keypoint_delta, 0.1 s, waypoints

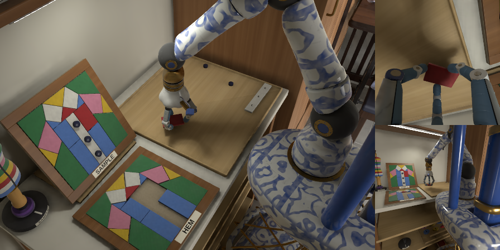R -44 785 756, 1 100 4, -100 1 -3, 48, tips 0 -32 146, 27 16 145, -29 16 146. Base. Camera 845, -1 73 68, 100 1 0

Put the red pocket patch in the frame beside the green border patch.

R514499487489499509519502492t500503499i495498498m508496498 B500501501
